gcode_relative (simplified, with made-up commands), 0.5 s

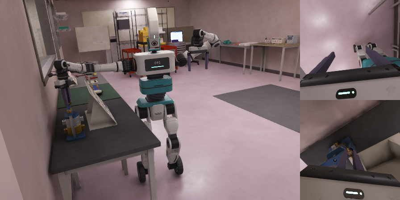R 374 -690 1058, 0 0 -100, -87 50 0, 20. L 312 276 1173, 0 0 -100, 0 -100 0, 128. Base. Camera 1838 -433 1498, -93 19 -32, 23 97 -7

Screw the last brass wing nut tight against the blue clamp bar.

T1 G91 G1 X0.2 Y0.6 Z6.0 A0.0 B0.0 C0.0 S30.8
